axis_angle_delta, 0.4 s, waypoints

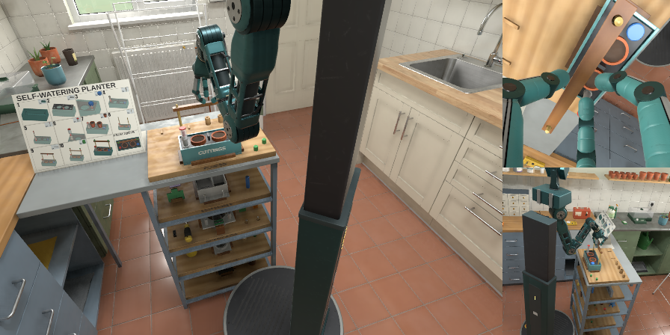R 383 -212 243, 14 -4 -99, -66 74 -12, 29, tips 0 -29 152, 17 10 152, -17 10 152. Base. Camera -188 588 661, 36 -71 -61, -90 -43 -4

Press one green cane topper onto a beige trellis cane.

position: -8.2 -6.3 -1.0; rotation: 0.45 -0.22 -0.87 17.4; gripper: 2.9; thumb: 0.0 0.5 0.0; index: 0.1 0.1 -0.1; middle: -0.1 0.1 -0.1
base: 0.0 0.0 0.0
